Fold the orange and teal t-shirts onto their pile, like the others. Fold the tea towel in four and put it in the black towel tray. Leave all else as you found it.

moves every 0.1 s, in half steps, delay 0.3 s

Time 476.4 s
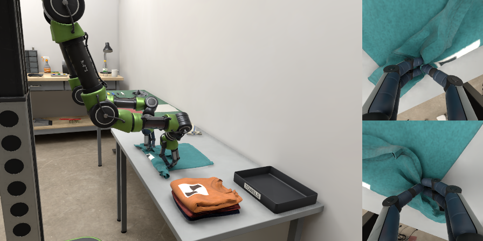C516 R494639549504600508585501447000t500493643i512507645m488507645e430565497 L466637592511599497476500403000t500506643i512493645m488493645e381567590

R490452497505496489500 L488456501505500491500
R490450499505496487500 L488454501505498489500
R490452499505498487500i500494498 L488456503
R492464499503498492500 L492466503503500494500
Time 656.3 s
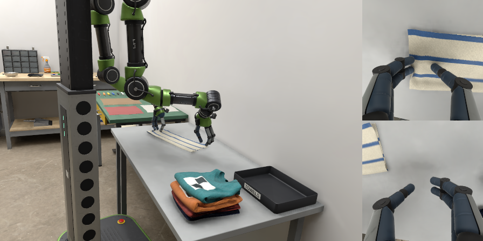C516 R536616573514598511565499424031t500475645i512524646m488524646e454548547 L470638684499600501566502425033t500525645i512476646m488476647e399548645

R497500490
hold
Lt500501500
hold
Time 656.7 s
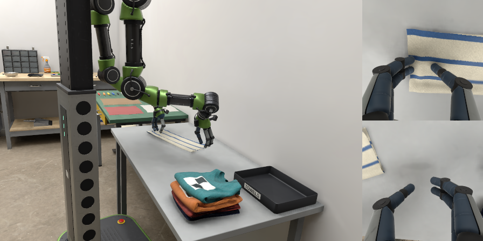C516 R535617569514598510555501417031t500475645i512524646m488524646e451548547 L470639684499600501566502425033t500525645i512476646m488476647e399548646

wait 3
Lt500501501
hold
Li500499501
hold
R500500500
hold
Li500499500
hold
R498498500 L498504500502500502500
Lt500500501i500501500
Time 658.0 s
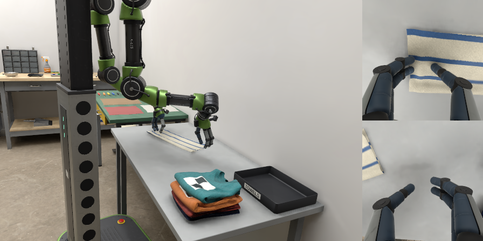C516 R535617568514598510554501416031t500475645i512524646m488524646e451548547 L470639684499600501566502425033t500525646i512476647m488476646e399548646

L500504498t500495499i500504499m500503499
Lt500491497i500507498m500507498
L502506496t500486495i500510497m500510497
L502504496i500509498m500509498
L501502494t500493498m500506499
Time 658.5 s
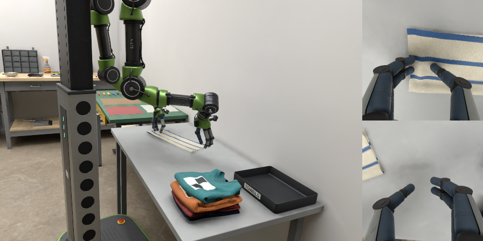C516 R535617568514598510554501416031t500475645i512524646m488524646e451548547 L470640684499600502566502425029t500523645i512478646m488477646e399548646

L501500494t500496500i500505500m500505500
L501500494t500497500i500504500m500504500
L503500494t500496500i500504500m500504500
Lt500496499i500504499m500504499
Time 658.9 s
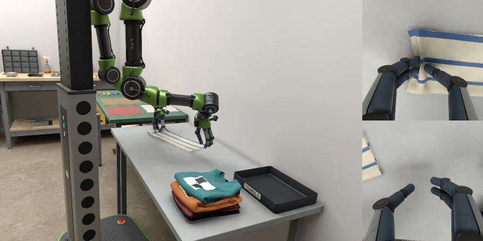C516 R535617569514598510554501416031t500475645i512524646m488524646e451548547 L470640684498600502566503425007t500511641i512487644m488487644e400548646

L503500496t500496499i500504499m500504499
L503500496502500502500t500496499
L503498494504500503500i500504499
L503498494m500504499
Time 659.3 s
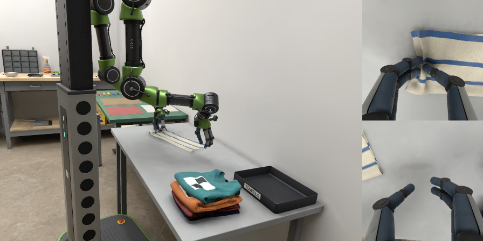C516 R535617568514598510554501416031t500475645i512524646m488524646e451548547 L471640683498600502566503425001t500508642i512490644m488490644e400548645

L503498494t500495498i500505499
Lm500505499
L502498496
Li500505498
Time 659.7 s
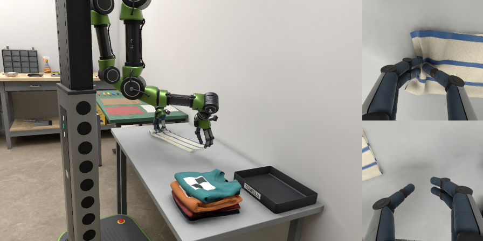C516 R535617568514598510554501416031t500475645i512524646m488524646e451548547 L472640682497600504566505425001t500508642i512490644m488490644e400548645

Lt500494498
Li500506498
hold
Lm500505498
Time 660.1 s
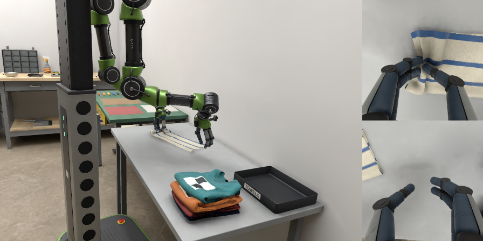C516 R535617568514598510554501416031t500475645i512524646m488524646e451548547 L472640682497600504566505425000t500508642i512490645m488491645e400548645

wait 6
L498492500
L496484500
L494476503
L492472501
L496464498
L501456492
L507448489
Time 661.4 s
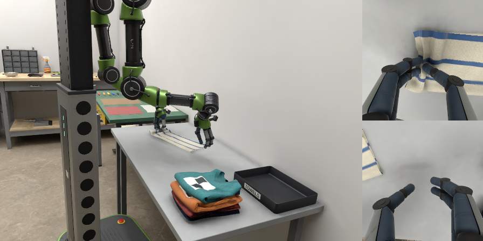C516 R535617568514598510554501416031t500475645i512524646m488524646e451548547 L472638682497600504566505425000t500508643i512491645m488491645e399548644

L509446487
L507460489
hold
hold
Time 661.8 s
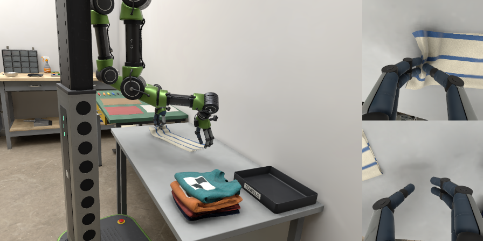C516 R535617568514598510554501416031t500475645i512524646m488524646e451548547 L472632681497600504566505425000t500508643i512491645m488491645e397548643

hold
hold
hold
hold
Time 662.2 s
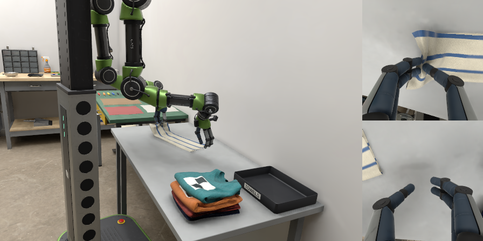C516 R535617568514598510554501416031t500475645i512524646m488524646e451548547 L473627680496600504566505425000t500508643i512491645m488491645e396548642

L510470487
L523442473502500502500
L534418462
L537410457
L542416451502498502500
L548426446
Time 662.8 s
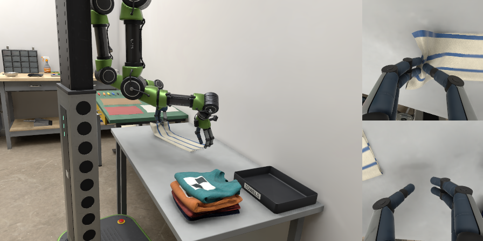C516 R535617568514598510554501416031t500475645i512524646m488524646e451548547 L474624679496600504566506425000t500508643i512491645m488491645e396548641

L553436441502498502500
L555442441502498502500
L555452439502498504500
L550462444502500504500
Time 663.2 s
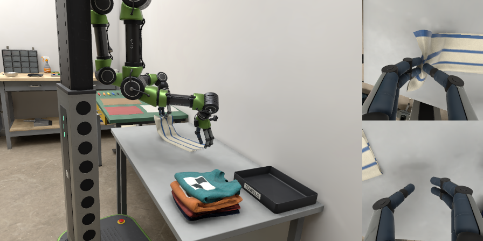C516 R535617568514598510554501416031t500475645i512524646m488524646e451548547 L481611672495600506566508426000t500508643i512491645m488491645e396548641

L535474458
L519486476
hold
hold
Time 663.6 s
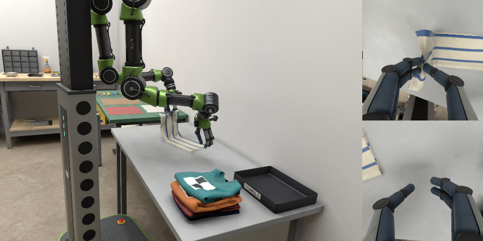C516 R535617568514598510554501416031t500475645i512524646m488524646e451548547 L490604663493599508567510426000t500508643i512491645m488491645e400548642

hold
hold
hold
hold
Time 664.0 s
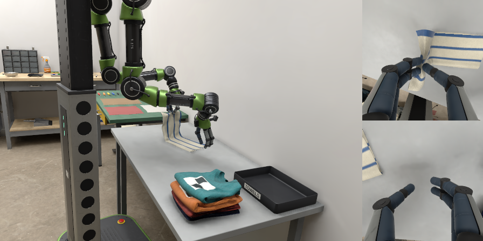C516 R535617568514598510554501416031t500475645i512524646m488524646e451548547 L492602660493599508566511426000t500508643i512491645m488491645e402547642

hold
B500497500
B502487500
B505473500
B507461500
B507456500
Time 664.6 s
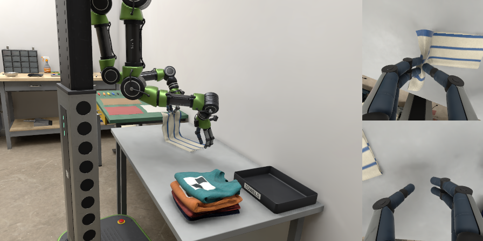C516 R535617568514598510554501416031t500475645i512524646m488524646e451548547 L492602660493599508567510426000t500508643i512491645m488491645e402547642

B506460500
B505472500
hold
hold
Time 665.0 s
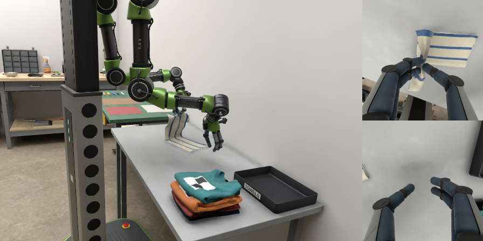C516 R547617556514598510554501416031t500475645i512524646m488524646e461548537 L504602648493599508566511426000t500508643i512491645m488491645e412547632

hold
hold
hold
hold
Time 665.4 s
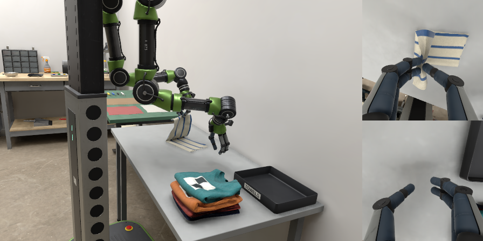C516 R550617553514598510554501416032t500475645i512524646m488524646e466548531 L507602644493599508567511426000t500508643i512491645m488491645e417548626

hold
hold
hold
hold
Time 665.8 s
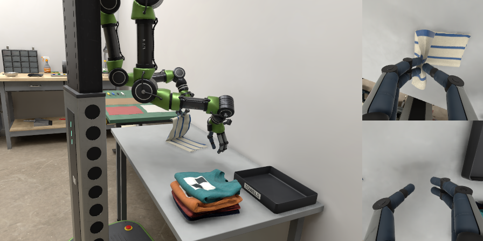C516 R550617553514598510554501416032t500475645i512524646m488524646e466548532 L507602645493599508566510426000t500508643i512491645m488491645e417547627

hold
hold
hold
L527514473507498505500
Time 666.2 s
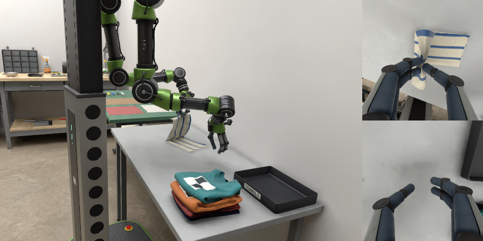C516 R550617553514598510554501416032t500475645i512524646m488524646e466548532 L507602645493599508567510426000t500508643i512491645m488491645e417547627

L551532452511498511500
L563548438514498512500
L561556438513498510500
L555560441511498509500
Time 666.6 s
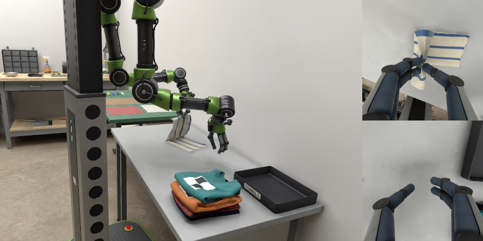C516 R550617553514598510554501416032t500475645i512524646m488524646e466548532 L509603643492599509567512427000t500508643i512491645m488491645e417547627

L550562444509498507500
L542566451507498507500
L537568457507498505500
L532570464504498503500
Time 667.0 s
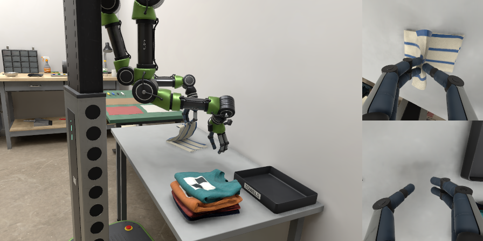C516 R550617553514598510554501416032t500475645i512524646m488524646e466548532 L518612634485598516566522428000t500508643i512490645m488491645e428545626

L528566468504498502500
L519548478
L510526487502500500500
L501510494
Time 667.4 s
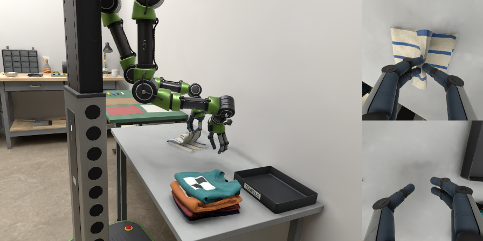C516 R550617553514598510554501416032t500475645i512524646m488524646e466548532 L524622627481596519566527430000t500508643i512490645m488491645e438542625

hold
hold
hold
hold
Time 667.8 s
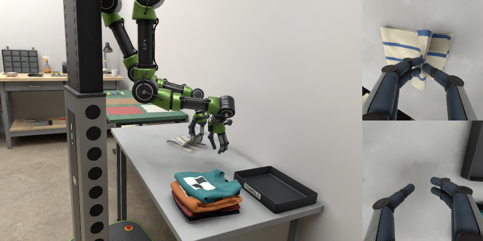C516 R550617553514598510554501416032t500475645i512524646m488524646e466548532 L527627625481596520566528431000t500508643i512490645m488491645e444540624

hold
L498498502
hold
L498498502
hold
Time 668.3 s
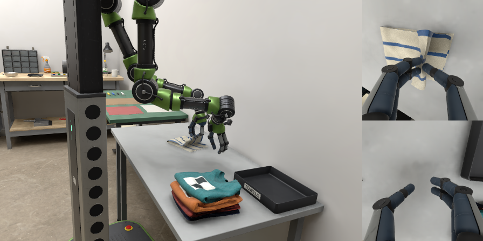C516 R550617553514598510554501416032t500475645i512524646m488524646e466548532 L526627625481596520566528431000t500508643i512490645m488491645e444540624

hold
L511516489
L521532477
L523540475
L520538480
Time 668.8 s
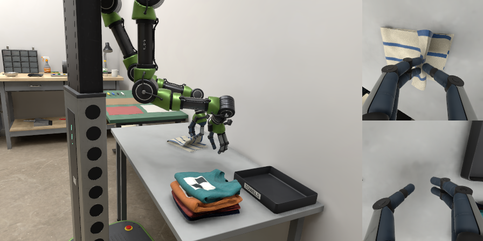C516 R550617553514598510554501416032t500475645i512524646m488524646e466548532 L527627625481596520566528431000t500508643i512490645m488491645e444540624

L512534484
L509530487
L507520489495500495500t500497499i500504499m500503499
L505510491491500491500t500505502i500497501m500496501
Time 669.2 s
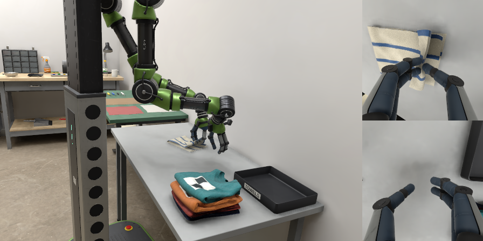C516 R550617553514598510554501416032t500475645i512524646m488524646e466548532 L530633622480596520566528431000t500508643i512490645m488491645e451537623

L503502494488500487500t500511503i500492502m500492502
L503498494486500488500m500492502
L503496494486500486500t500510501i500491501m500491501
L503492494486500486500t500504500i500496500m500496500
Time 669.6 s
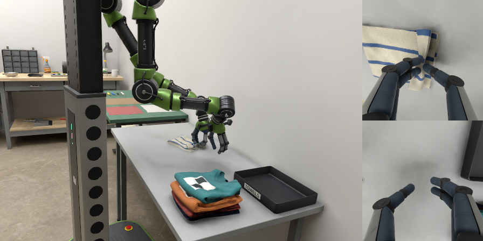C516 R550617553514598510554501416032t500475645i512524646m488524646e466548532 L532637620483597518567525430004t500510644i512489645m488489645e455534623

L502488496486500488500t500506500i500494500m500494500
L500480498489500489500t500504500
L498472500489500489500t500506500i500494500m500494500
L494464503491500491500
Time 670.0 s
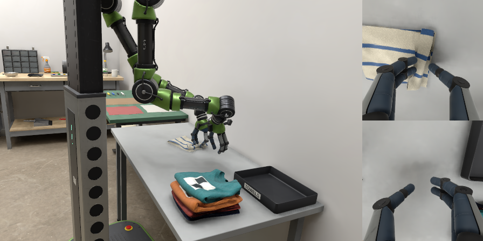C516 R550617553514598510554501416032t500475645i512524646m488524646e466548532 L533636619490599511568515428023t500521645i512481647m488480646e451537624

L489460507491500491500t500503500i500496500m500496500
L484460514491500493500m500498500
L480462518491500493500t500501500
L480464520493500493500
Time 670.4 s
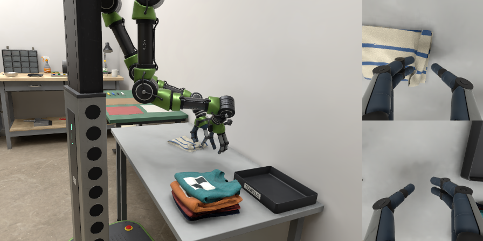C516 R550617553514598510554501416032t500475645i512524646m488524646e466548532 L533632619495600505569507428035t500527645i512475647m488475646e445540625

L484474516
hold
hold
hold
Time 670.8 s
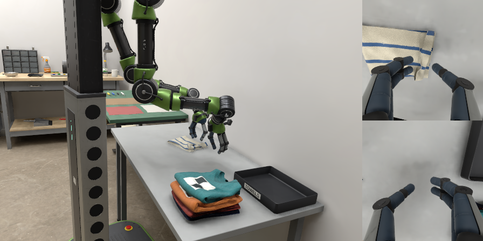C516 R550617553514598510554501416032t500475645i512524646m488524646e466548532 L531626621499600501569501428038t500528645i512473647m488473646e438542626

hold
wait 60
L477508491t500496500i500505500m500504500
L453518481t500495500m500505500
L434526472500502500500t500499500i500502500m500501500
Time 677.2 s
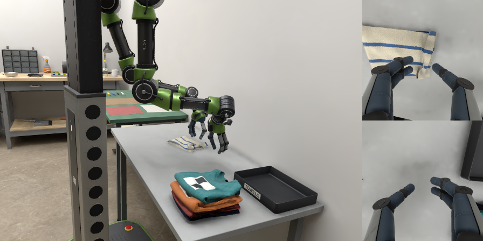C516 R550617553514598510554501416032t500475645i512524646m488524646e466548532 L530625622500600501569501428038t500528645i512473647m488473646e436543626

L430528468t500494499i500505499m500504499
L438532469t500498500i500502500m500502500
L448536470t500494498i500505498m500505499
L460538471t500501500i500499500m500500501
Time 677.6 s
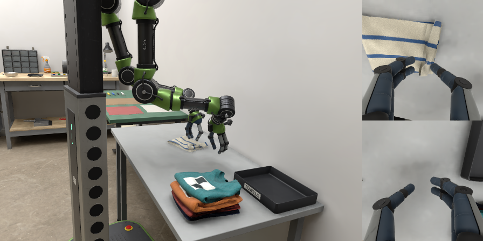C516 R550617553514598510554501416032t500475645i512524646m488524646e466548532 L524628619500600501569501427031t500525645i512477647m488476646e431545625

L466536472t500502501
L483528472
L498516470
L511508471
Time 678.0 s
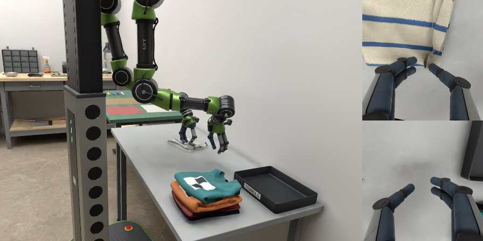C516 R550617553514598510554501416032t500475645i512524646m488524646e466548532 L516634615500600501568501427025t500521644i512480646m488479646e424546624

L519502472
L523502471
L527502473
L528502483
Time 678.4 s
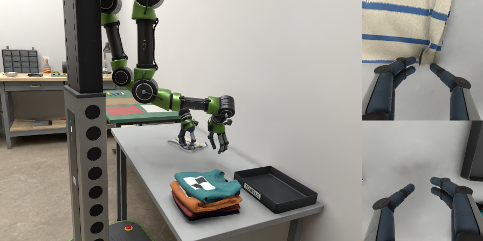C516 R550617553514598510554501416032t500475645i512524646m488524646e466548532 L516636610500600501568501427028t500523646i512478646m488478647e424546623

L528502495
L525502505
L525502511
L526500515
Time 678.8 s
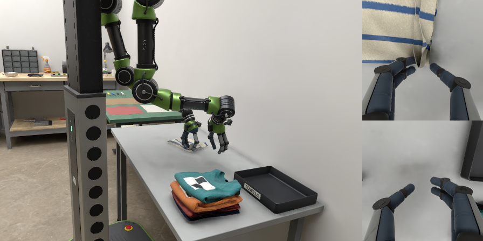C516 R550617553514598510554501416032t500475645i512524646m488524646e466548532 L520637606500600501568501427028t500523646i512478646m488478647e429545622

L526500519
L527500521
L529500523
L525502521
